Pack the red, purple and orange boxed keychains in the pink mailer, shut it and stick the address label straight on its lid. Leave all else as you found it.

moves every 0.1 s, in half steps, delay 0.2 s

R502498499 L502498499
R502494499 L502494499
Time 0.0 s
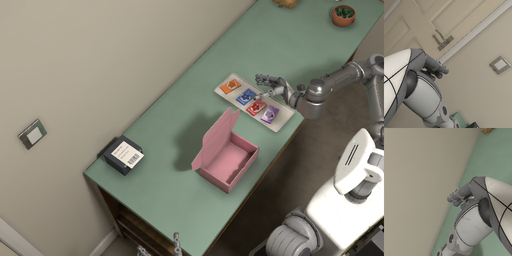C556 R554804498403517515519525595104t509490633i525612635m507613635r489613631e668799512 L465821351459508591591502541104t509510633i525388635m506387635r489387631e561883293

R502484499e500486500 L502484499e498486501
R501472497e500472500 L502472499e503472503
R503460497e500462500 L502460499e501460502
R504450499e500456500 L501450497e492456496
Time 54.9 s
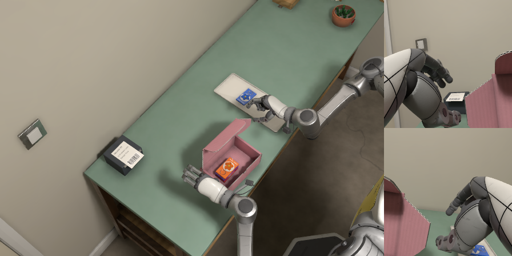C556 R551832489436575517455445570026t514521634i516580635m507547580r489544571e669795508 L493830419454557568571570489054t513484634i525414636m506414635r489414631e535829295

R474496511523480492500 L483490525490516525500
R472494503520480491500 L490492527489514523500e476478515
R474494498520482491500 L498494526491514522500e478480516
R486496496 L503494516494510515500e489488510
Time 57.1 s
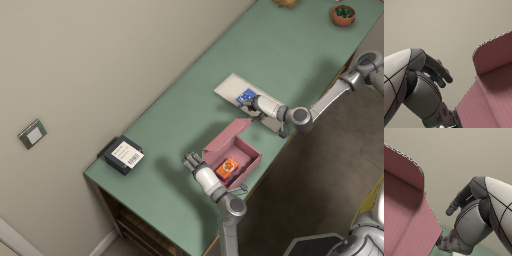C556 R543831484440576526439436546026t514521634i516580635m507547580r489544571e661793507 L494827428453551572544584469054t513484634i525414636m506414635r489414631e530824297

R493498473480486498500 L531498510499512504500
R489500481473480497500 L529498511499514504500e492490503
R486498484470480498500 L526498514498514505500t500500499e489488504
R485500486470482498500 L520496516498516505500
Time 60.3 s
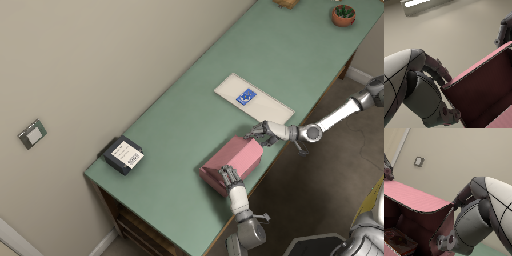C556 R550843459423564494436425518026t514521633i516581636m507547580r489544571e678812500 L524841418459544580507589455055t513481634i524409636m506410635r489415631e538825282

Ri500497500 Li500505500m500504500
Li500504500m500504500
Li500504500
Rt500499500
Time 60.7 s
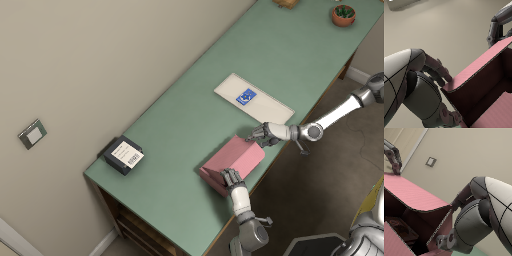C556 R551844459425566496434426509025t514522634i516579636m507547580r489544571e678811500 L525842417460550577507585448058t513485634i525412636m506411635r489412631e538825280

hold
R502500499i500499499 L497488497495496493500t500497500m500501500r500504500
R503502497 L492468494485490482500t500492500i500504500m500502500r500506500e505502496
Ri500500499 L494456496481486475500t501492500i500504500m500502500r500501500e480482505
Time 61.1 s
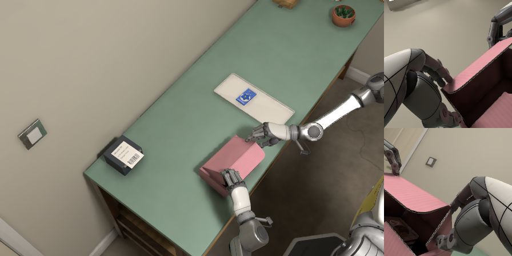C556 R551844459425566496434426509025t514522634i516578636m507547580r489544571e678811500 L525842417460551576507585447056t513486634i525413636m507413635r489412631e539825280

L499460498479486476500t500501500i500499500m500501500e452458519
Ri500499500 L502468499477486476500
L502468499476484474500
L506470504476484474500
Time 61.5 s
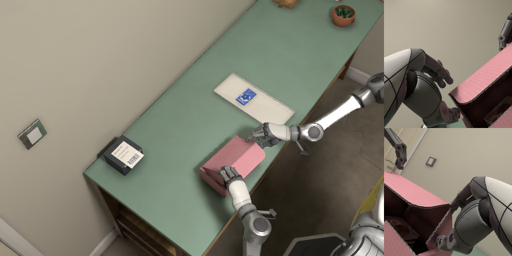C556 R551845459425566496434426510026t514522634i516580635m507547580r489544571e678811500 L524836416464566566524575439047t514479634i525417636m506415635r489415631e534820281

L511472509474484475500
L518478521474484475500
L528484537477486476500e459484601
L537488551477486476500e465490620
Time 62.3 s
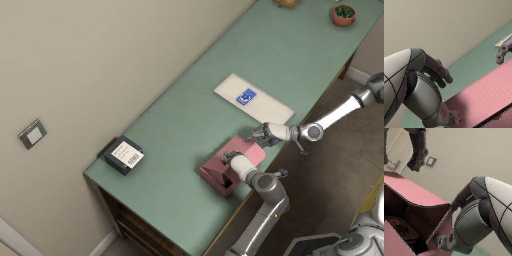C556 R551845459425566496434426510026t514522634i516580635m507547580r489544571e678811500 L533829426485594531561533429053t513484634i525414636m506415635r489414631e516810314

R528478531484506491500i500497499e526460519 L518534528487492486500
R524476545476508485500 L509526514493496492500
R508482548473510484500i500500499 L505512502
R484492546473512482500
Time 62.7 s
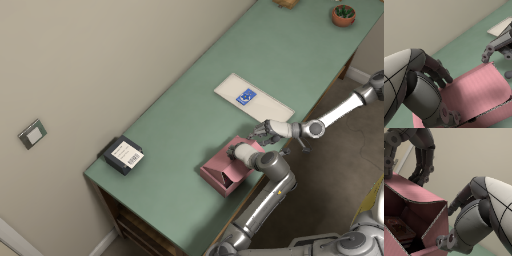C556 R555842463428569493431430518025t514522634i516578636m507547580r489544571e683804503 L540835435498599516571513431054t513484634i525414636m507414635r489414631e518812334

R464502544473512482500
R454506544473512482500e455470516
R453508542472512480500e446464516
R453506542472514480500e443464513
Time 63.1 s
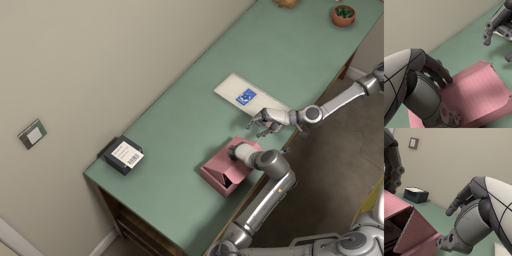C556 R550842474437576482424446537025t514522634i516579635m507547580r489544571e678797506 L540836435498599516572512431054t513484634i525414636m507414635r489414631e518812334

R452508540473514482500e443462511
R450510532473512482500e435464508
R448512522473512482500 Lm500502500
R443514505474512481500
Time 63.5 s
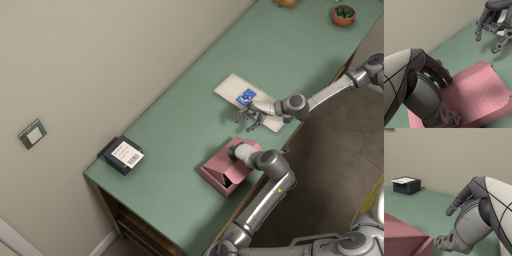C556 R540845483446578470423468554025t514522634i516579635m507547580r489544571e666790509 L540836435498599516572513431054t513484634i525414636m507414635r489414631e518812334

R439520487474512479500
R432524469474512479500
R429528455474514481500
R436530448478512484500e405494469
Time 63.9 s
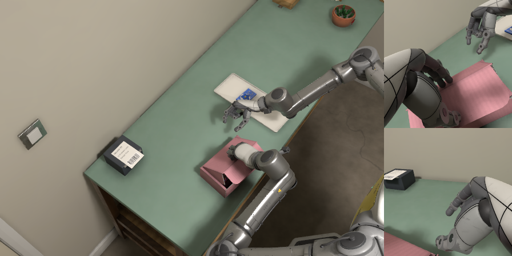C556 R529848483453577458424489564025t514522634i516579635m507547580r489544571e653785508 L540836435498599516572513431054t513484634i525414636m507414635r489414631e518812334

R446534449483508489500
R463534456491504493500 L499504498506500506500
R478534461 L498514501517500518500
R489524474 L492520507517500519500
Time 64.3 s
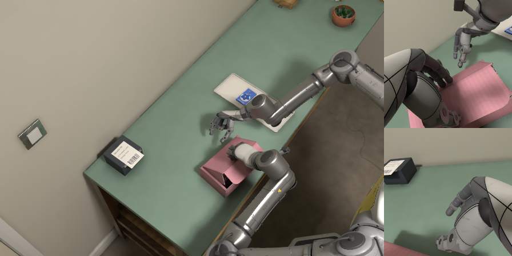C556 R515856473458574447429510570025t514522634i516579635m507547580r489544571e634785503 L540836435498599516571513431054t513484634i525414636m507414635r489414631e518812334

R498510488 L484526516511500513500
L478526522503500501500e503502501
L474526524493500492500e493488511
L485526512t500497500m499500500e498496507
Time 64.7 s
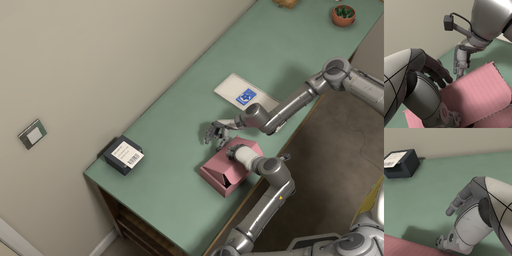C556 R511861467459574446430512570025t514522634i516579635m507547580r489544571e630790499 L537841438487596526569527433055t513486634i525414636m507415635r489414631e521817331

L504530494502500499500t501496500e509516490
R506486506 L518534483502500499500t501495500e514522485
R514470521 L521534480496500495500t501493500i500503500m500503500r500503500
R521456535 L519538481t500492499i500505499r500506500
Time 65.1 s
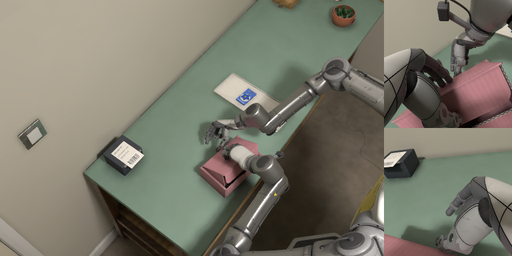C556 R511861468459574446430512570025t514522634i516579635m507547580r489544571e630789500 L535847440490597524570523432058t512487634i525414636m506412635r489414631e521818330

R529446541 L518538485500500500500t500493499m500506499
R528444539e520438523 L513530489t500493499i500504499m500508499r500504500
R525454529 L506514494t500493499i500501500m500506499r500499500
R517470519 Lt500498500i500499500m500503500r500494500
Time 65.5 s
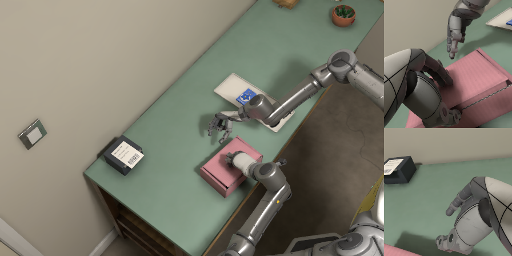C556 R515853475459574447430511570025t514522634i516579635m507547580r489544571e635782504 L538854437492597522570521432050t513481634i525419635m506411635r489419631e524822328

R506486506 Lt499500500i500501500m500505500r500502500
Lt499502500r500506500
Lm500504500
Ri500501501 Lt499502501i500500501r500504500
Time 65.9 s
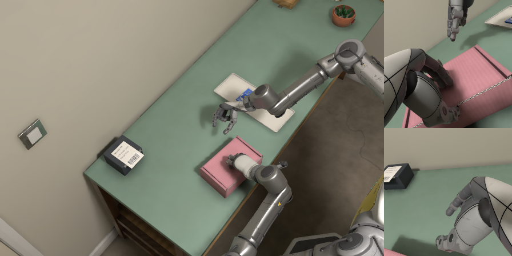C556 R519846479459574447430512570025t514522634i516579635m507547580r489544571e638774506 L539855436491597523570522432044t514477633i525420635m507415635r489418631e524822327

R518490498502506499500t500496500i500504501 L503482497t499504501i500496501m500500501r500498501
R543476496506514498500t499493500i500507500 L503450497t497514502i500485502m500490502r500484502e483478512
R564464495508520497500t499490500i500510500 L492424488503496497500t496523500i500479501m500479501r500478501e475466502
R576458495508522499500t498489500i500511500 L474418475509490489500t496523499i500477499m500479500r500475499e476464479
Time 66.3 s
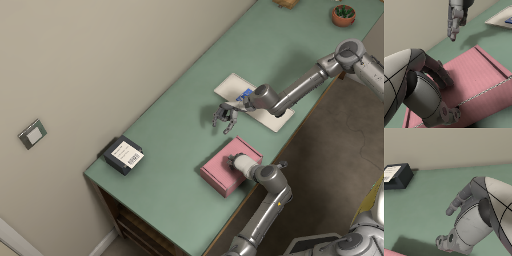C556 R521845479458575449432511573028t514520634i516582636m507547580r489544571e642773508 L539853436492597522570521432048t513481634i525418636m507416635r489422632e523821328

R582458493510524499500t498489500i500511500 L459432461512486481500i500485498m500485498r500483499
R580456491509524497500t499491499i500508499 L449452450516482478500i500492499m500493499r500489499
R578456492509526495500e537466508 L442466444519480474500
R580456491509526497500i500502500 L441470444519480474500r500498499
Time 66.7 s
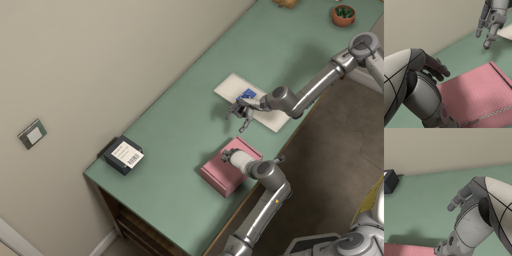C556 R538836479450578462446506584048t511507634i516595636m507547580r489544571e655768511 L533837430500596529578518440097t509506634i525393635m507392635r489394632e519815318

R574460493509522497500t500499500 L441470446519480476500
R564468495508518497500 L443470446519480474500e502482421
R541476496506512498500e509482501 L446470447517480475500e504476425
R516490499 L447472451516482478500e509478433
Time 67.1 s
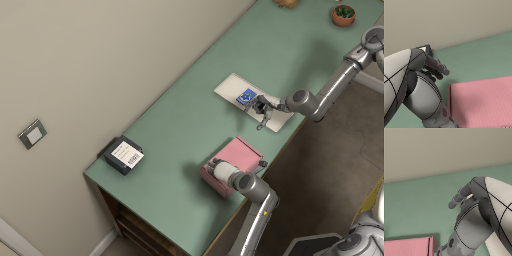C556 R554827478446581477463501593054t511503634i516599636m507547580r489544571e663763513 L520830419513589543588509454100t509507634i525391635m507391635r489391631e520811299

R504498499 L462480464512488485500e510484454
R502500499 L486492484506494494500e504494482
L499496498
hold
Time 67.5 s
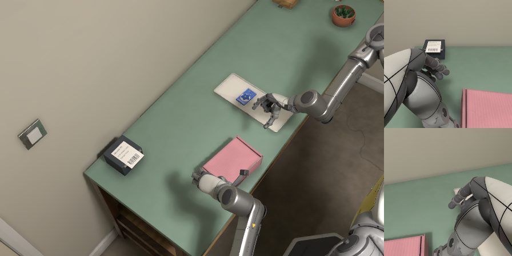C556 R557825478446582481466500594054t511503634i516599636m507547580r489544571e663761513 L511825411520582553594500465100t509507634i525391635m507391635r489391631e522807288

hold
hold
hold
Li498499500m499509499r500503500
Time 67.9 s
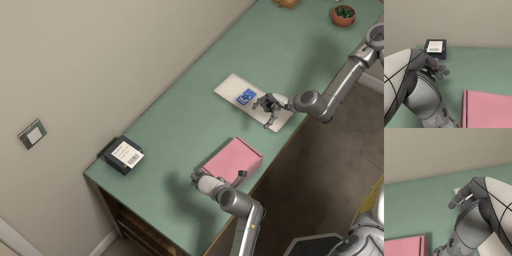C556 R557825478446582480466500594054t511503634i516599636m507547580r489544571e663761513 L511825411520582554594500465100t509507634i525391635m507391635r489391631e522807288

Lt500501500i496498500m498536490r499525499
R502498499500502500500 Lt499503499i493497499m499556467r499555480
Li493498499m501548451r500559452
R501498497500500500500 Lm502524457r501538447
Lm501506477r502512465
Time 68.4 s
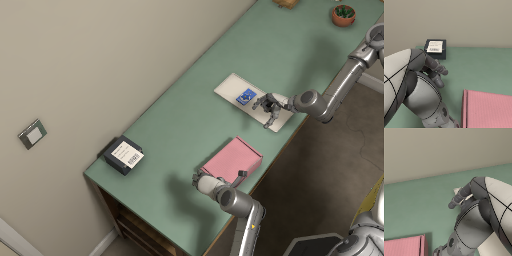C556 R557825478446582481467500594054t511503634i516599636m507547580r489544571e663761513 L511825411520582554594500465078t509509633i519388635m505440614r488434621e522807288

hold
Lr500500494
Lr500499496
Rt500498500i501503500m500500506r500499502
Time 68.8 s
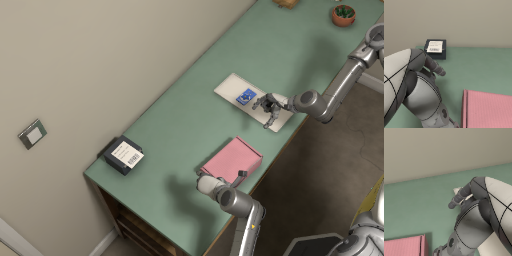C556 R557825478446582481467500594054t511503634i516599636m507547580r489544571e663761513 L511825411520582554594500465073t509510633i516388634m507453581r490458575e522807288

Rt499494501i504507501m499505525r500497516
Rt498490500i506508501m498530547r498510542
Rt498490499i507507500m500554547r497552556
Rt499493499i505506499m501559528r497569541
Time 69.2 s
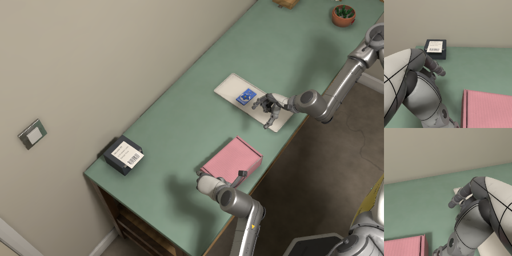C556 R557825478446582481467500594062t510499634i519605636m506548597r490540582e663761513 L511825411520582554594500465073t509510633i516388634m506453580r489457572e522807288

Rm502531507r500556516
Ri501503499m501517500r503525500
Rr502509499
R504500499502496499500t501505501i500501500m500497500r501499499 L496500501499500503500t501495501i500502501
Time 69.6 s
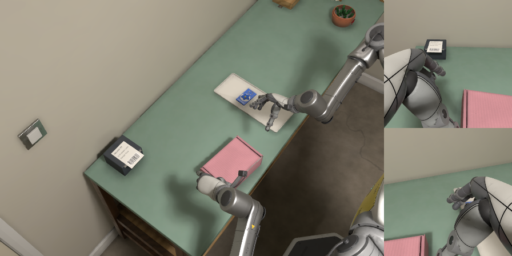C556 R557825478446582481467500594102t509490633i525610636m506606636r487608632e663761513 L511825411520582554594500465073t509510633i516388634m506453580r489457572e522807288

R509506490506486498500t501508501i500497500m500490500r500494500 L476502510496502508500t501491501i500505501
R514514485509474495500t502510501i500493500m500489500r500490500 L454504520494502515500t502489501i500508501
R518516483511470494500t502510500i500490500m500491500r500490500 L441506525493502517500t502489500i500510500
R518516483511470496500t502510500i500490500m500491500r500489500 L433506527492502520500t502490500i500510500
